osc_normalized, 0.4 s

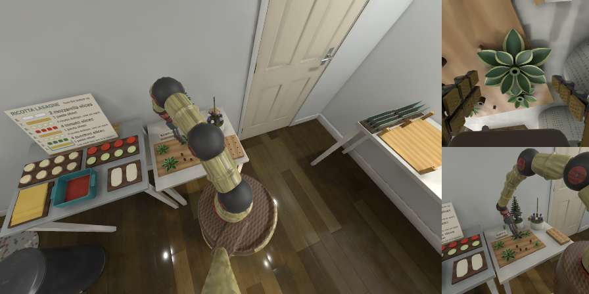R 575 -262 60, -37 -13 -92, 48 -87 -7, 113. Base. Camera 16 131 959, 27 -43 -86, -84 -54 0

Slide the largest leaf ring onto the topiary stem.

[0.000, -0.001, -0.090, 0.007, 0.005, 0.000, -0.60, 0.000, 0.000, 0.000]
